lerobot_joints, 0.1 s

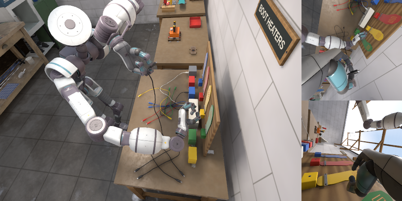R joints 106 32 -91 50 21 68 11, 971 -94 291, 64 76 -6, -61 56 57, 10, tips 24 36 133, 26 80 136, 9 55 93. L joints 155 9 -90 86 -102 69 73, 772 -233 688, 96 -29 4, -1 13 99, 0, tips 25 -45 134, 31 -69 135, 9 -56 79. Torso joints 443. Base. Camera 1019 -695 1127, -32 54 -78, 92 38 -11
{"right_j1.pos": 105.9, "right_j2.pos": 32.2, "right_j3.pos": -91.1, "right_j4.pos": 50.0, "right_j5.pos": 20.9, "right_j6.pos": 68.3, "right_j7.pos": 11.1, "right_grip.pos": 9, "right_thumb_x.pos": 24.0, "right_thumb_y.pos": 36.5, "right_thumb_z.pos": 133.1, "right_index_x.pos": 26.3, "right_index_y.pos": 80.0, "right_index_z.pos": 135.8, "right_middle_x.pos": 8.6, "right_middle_y.pos": 54.8, "right_middle_z.pos": 92.8, "left_j1.pos": 154.5, "left_j2.pos": 8.8, "left_j3.pos": -90.2, "left_j4.pos": 86.4, "left_j5.pos": -101.9, "left_j6.pos": 68.8, "left_j7.pos": 73.2, "left_grip.pos": 0, "left_thumb_x.pos": 25.2, "left_thumb_y.pos": -44.5, "left_thumb_z.pos": 133.9, "left_index_x.pos": 30.9, "left_index_y.pos": -69.5, "left_index_z.pos": 135.3, "left_middle_x.pos": 8.7, "left_middle_y.pos": -55.9, "left_middle_z.pos": 78.8, "t1.pos": 443.4, "forward.pos": 0.0, "left.pos": 0.0, "turn_left.pos": 0.0}

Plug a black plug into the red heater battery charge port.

{"right_j1.pos": 105.8, "right_j2.pos": 32.1, "right_j3.pos": -91.0, "right_j4.pos": 50.1, "right_j5.pos": 20.9, "right_j6.pos": 68.1, "right_j7.pos": 11.1, "right_grip.pos": 9, "right_thumb_x.pos": 23.9, "right_thumb_y.pos": 36.6, "right_thumb_z.pos": 133.1, "right_index_x.pos": 26.3, "right_index_y.pos": 80.0, "right_index_z.pos": 135.7, "right_middle_x.pos": 8.7, "right_middle_y.pos": 54.9, "right_middle_z.pos": 92.5, "left_j1.pos": 154.4, "left_j2.pos": 8.8, "left_j3.pos": -90.3, "left_j4.pos": 86.6, "left_j5.pos": -102.1, "left_j6.pos": 68.8, "left_j7.pos": 73.4, "left_grip.pos": 0, "left_thumb_x.pos": 27.7, "left_thumb_y.pos": -55.7, "left_thumb_z.pos": 129.3, "left_index_x.pos": 30.3, "left_index_y.pos": -56.7, "left_index_z.pos": 127.2, "left_middle_x.pos": 8.7, "left_middle_y.pos": -55.9, "left_middle_z.pos": 78.9, "t1.pos": 443.4, "forward.pos": -0.1, "left.pos": 0.0, "turn_left.pos": 0.0}
